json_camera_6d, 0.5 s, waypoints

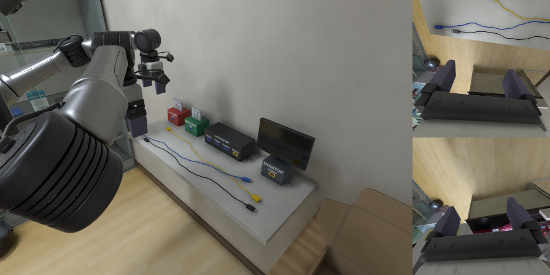R -192 -38 576, 0 85 53, 65 40 -64, 94. L -210 -203 920, 0 85 53, 65 40 -64, 94. Base. Camera 637, 0 -85 -53
{"right": {"position": [-0.192, -0.038, 0.576], "rotation": [0.758, -0.347, 0.552, 0.652, 0.405, -0.641], "gripper": 0.094}, "left": {"position": [-0.210, -0.203, 0.920], "rotation": [0.759, -0.347, 0.552, 0.652, 0.405, -0.642], "gripper": 0.094}, "base": [0.000, 0.000, 0.000]}

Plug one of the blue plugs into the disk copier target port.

{"right": {"position": [-0.189, -0.040, 0.576], "rotation": [0.759, -0.349, 0.550, 0.652, 0.405, -0.642], "gripper": 0.094}, "left": {"position": [-0.206, -0.205, 0.921], "rotation": [0.759, -0.349, 0.550, 0.652, 0.405, -0.642], "gripper": 0.094}, "base": [0.108, 0.006, -0.223]}
